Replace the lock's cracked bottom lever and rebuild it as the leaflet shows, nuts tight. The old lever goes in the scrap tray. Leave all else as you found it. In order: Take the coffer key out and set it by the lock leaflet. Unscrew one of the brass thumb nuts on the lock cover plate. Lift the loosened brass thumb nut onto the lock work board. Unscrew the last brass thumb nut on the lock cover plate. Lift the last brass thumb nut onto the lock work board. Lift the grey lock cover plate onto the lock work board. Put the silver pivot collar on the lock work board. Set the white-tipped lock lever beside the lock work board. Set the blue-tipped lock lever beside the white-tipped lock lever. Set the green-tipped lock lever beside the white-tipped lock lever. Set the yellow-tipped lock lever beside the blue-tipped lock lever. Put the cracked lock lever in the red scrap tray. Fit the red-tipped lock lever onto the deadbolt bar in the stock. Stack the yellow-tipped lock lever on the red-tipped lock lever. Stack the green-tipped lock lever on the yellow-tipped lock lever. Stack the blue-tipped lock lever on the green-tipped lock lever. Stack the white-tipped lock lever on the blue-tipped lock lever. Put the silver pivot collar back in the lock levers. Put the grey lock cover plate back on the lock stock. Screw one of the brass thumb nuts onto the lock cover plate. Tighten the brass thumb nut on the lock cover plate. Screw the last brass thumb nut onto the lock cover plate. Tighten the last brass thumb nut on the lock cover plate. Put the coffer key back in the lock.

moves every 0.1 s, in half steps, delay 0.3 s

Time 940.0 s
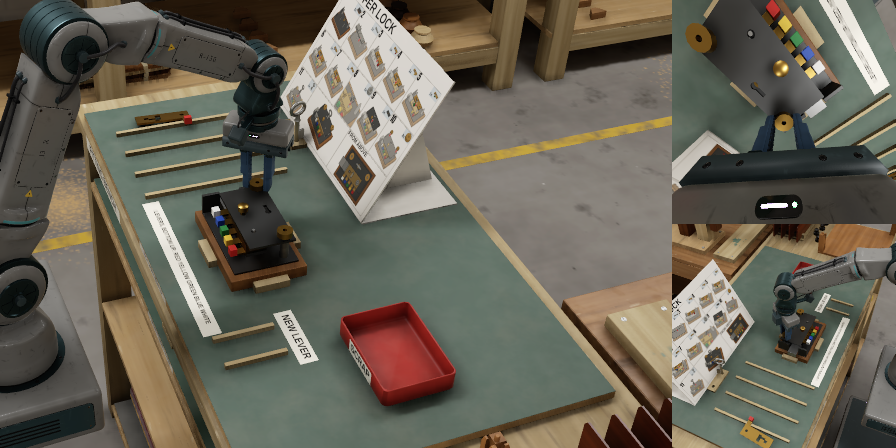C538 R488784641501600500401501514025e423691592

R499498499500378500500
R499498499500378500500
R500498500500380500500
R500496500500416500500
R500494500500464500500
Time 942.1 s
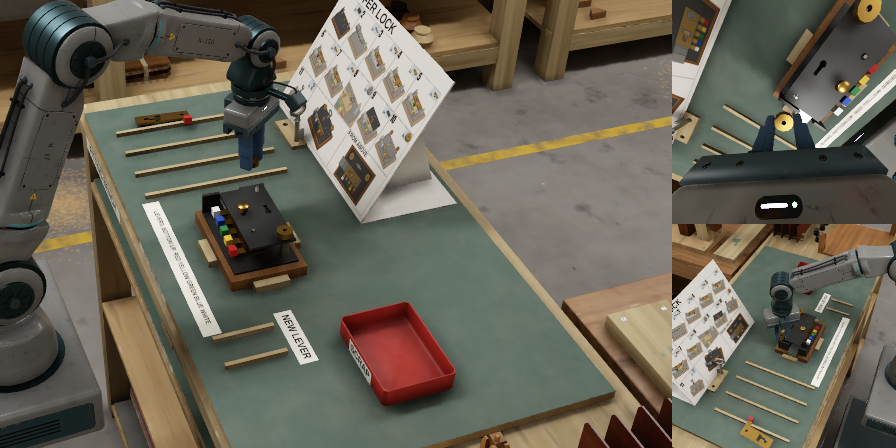C538 R484778650501600500450500414025e424692591

R490562528500532500500
R494580517e515518535
R497586508
R497570500
R501548499
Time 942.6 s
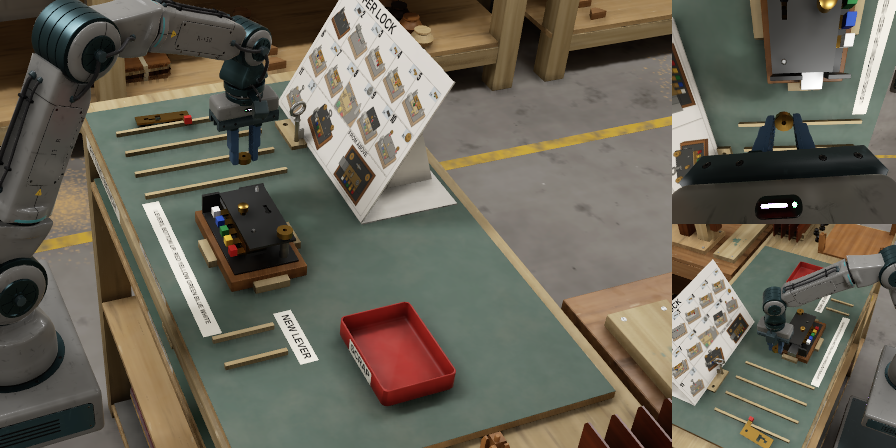C538 R481785660501600500410500457025e426695599

R501524499
R500508500
hold
hold
R500502500
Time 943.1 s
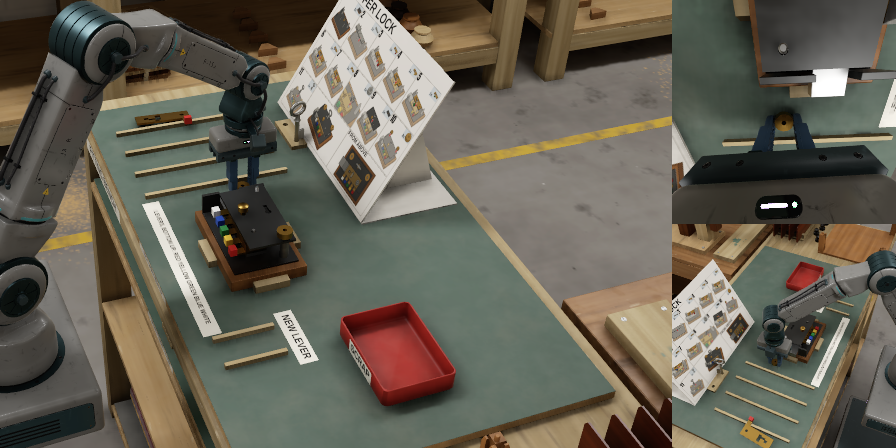C538 R480801661501600500410501457025e430698604

R500504500500500500515
R500504500
hold
hold
R499498499
R499486499
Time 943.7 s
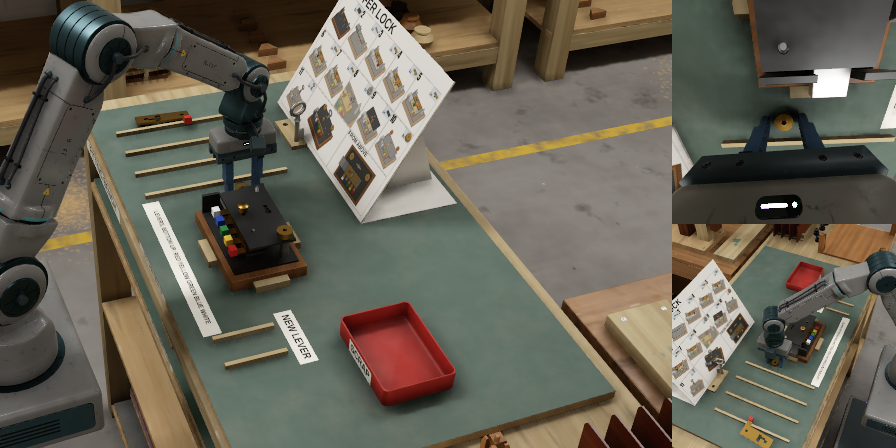C538 R480802661501600500410501457040e430698604

R501468499
R503436497
R505412490500502500500
R511410474500510500500
R518424457499524501500
R521450454499552501500
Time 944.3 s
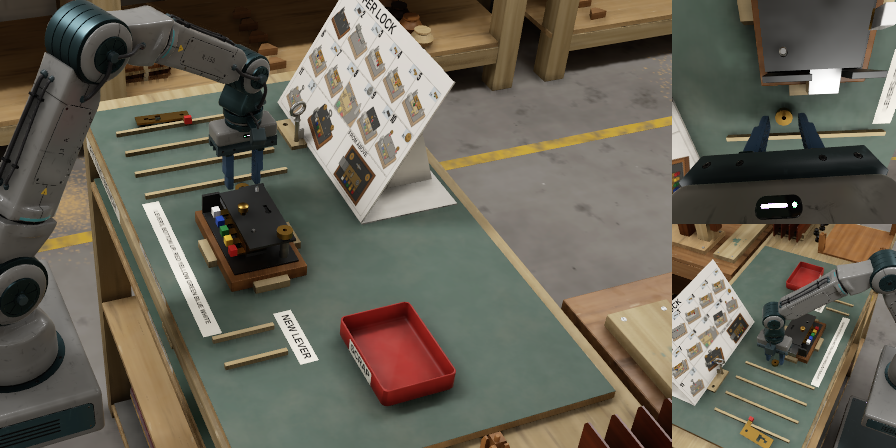C538 R480795661501600500410501457040e428697602

R518470457500578500500
R521488454500592500500
R524492446500594500500
R527498438500594500500
R529498433500596500500
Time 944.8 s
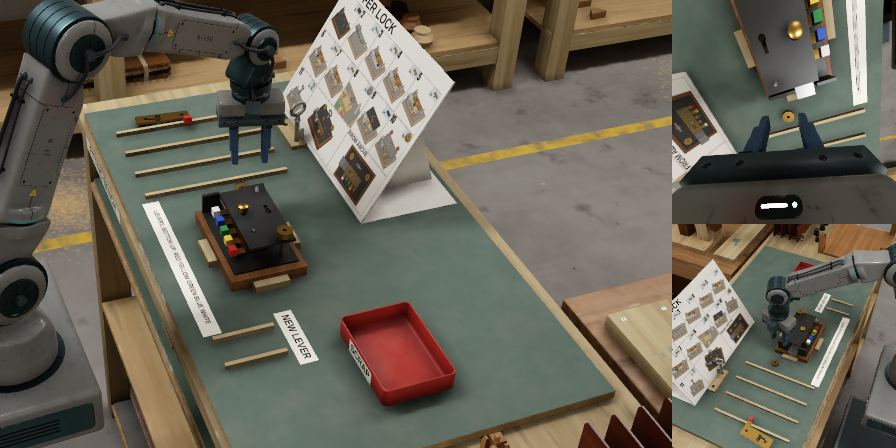C538 R484779652500600500400500490040e423692595

R529500431500596500500
R529500431500594500500
R529500431500594500500
R529500431500596500500
R532500431499594499500
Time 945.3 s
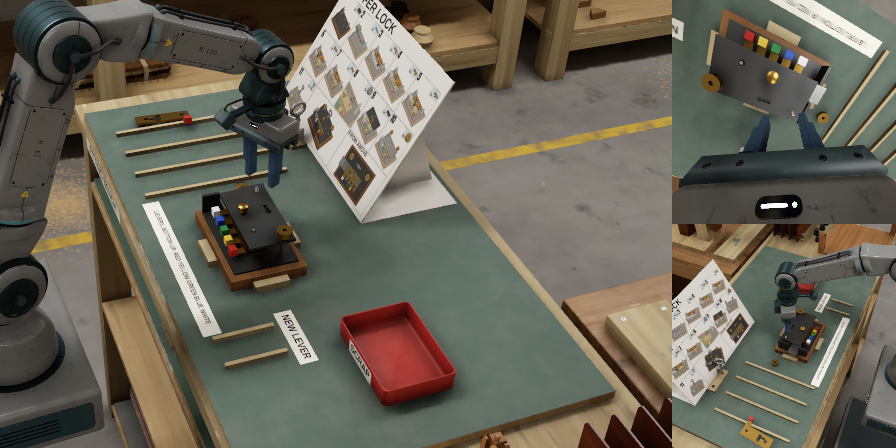C538 R491778634500600500433500574040e420690590

R530500432497592500500
R526500442499582501500
R521502454500568500500
R513508469499544499500
R507512481499522499500
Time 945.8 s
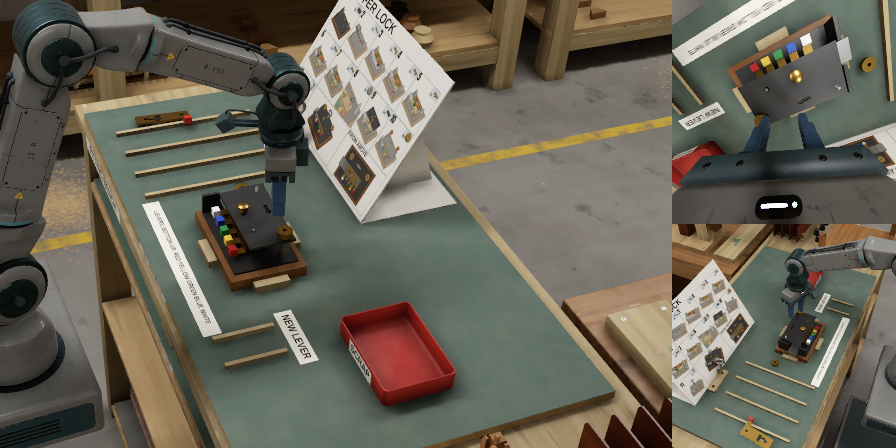C538 R498777618501600500502500600040e421690587

R503510492500508500500
hold
hold
hold
R500518500
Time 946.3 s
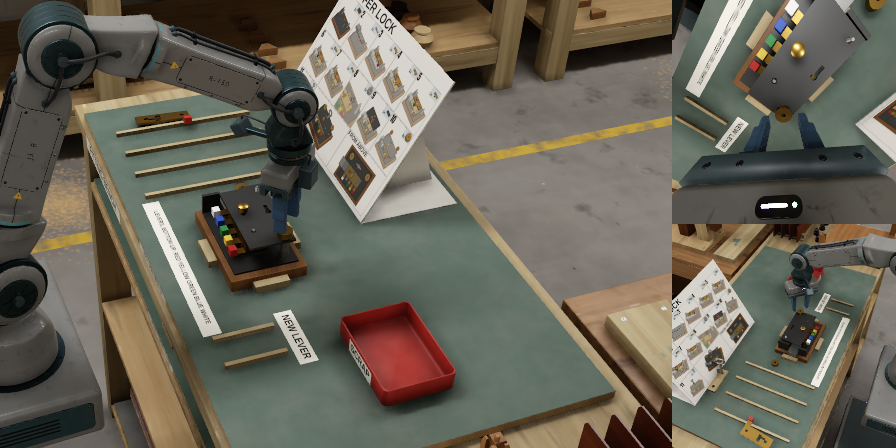C538 R501779610501600500538500593040e422690587

R499534499
R499534499
R500520500500500500476
R500508500
hold
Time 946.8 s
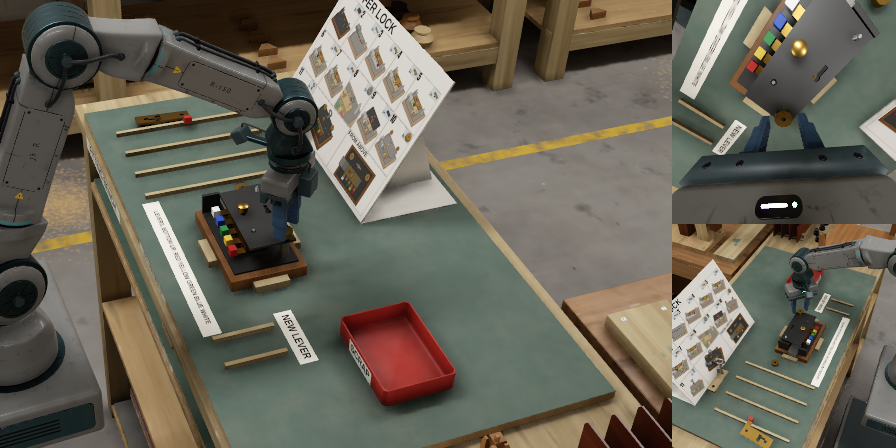C538 R501784610501600500537500593040e423691588

hold
R500500500500492500500
R500500500500454500500
R501500501500414500500
R501500501500392500500
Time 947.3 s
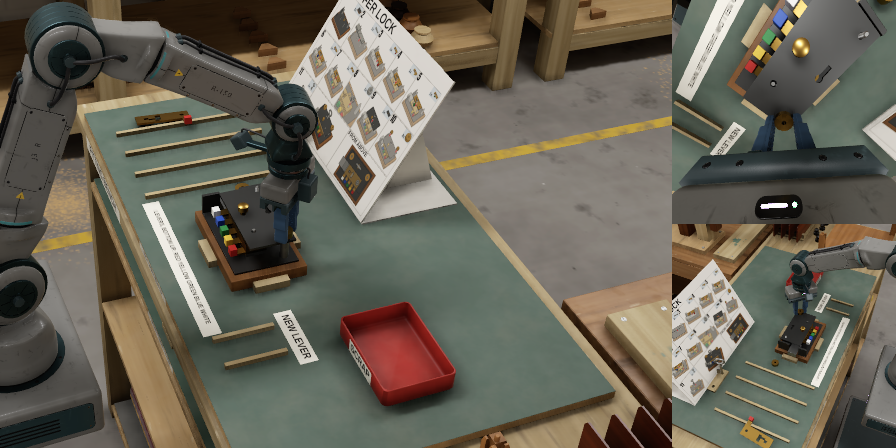C538 R501785610501600500537500593026e424691588

R500500500500386500500
R499500501500386500500
R500500500501386501500
R500500500501386501500
R500500500500386500500
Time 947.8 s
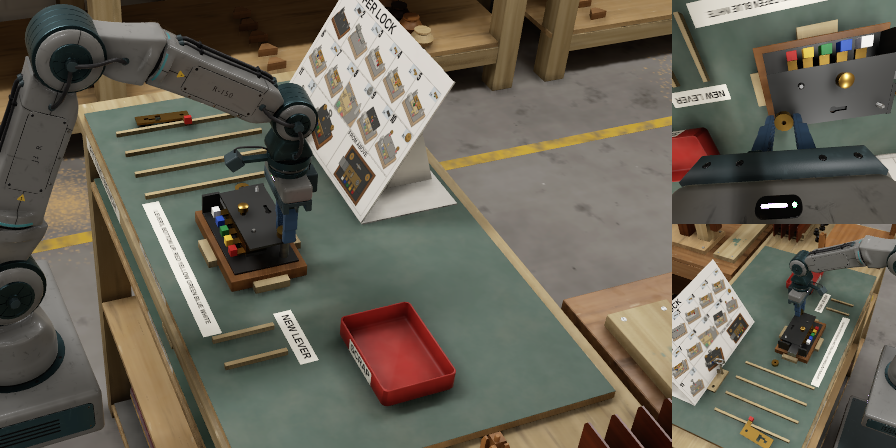C538 R501785610501600500458501591026e424691586

R500500500500386500500e499500496
R500500500501386501500
R500500500501386501500
R500500500501386501500
R500498500500386500500
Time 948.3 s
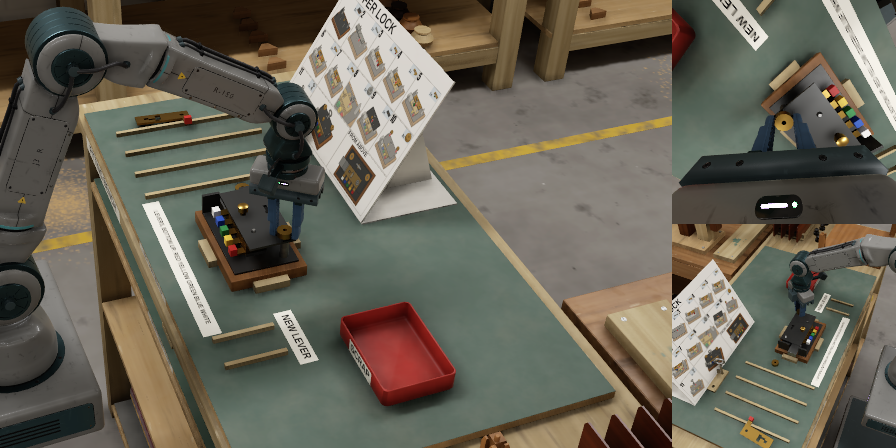C538 R501785610501600500400501503026e425691583

R501498499500386500500
R501498499500386500500
R501498499500386500500
R501498499500386500500
R501498499500394500500
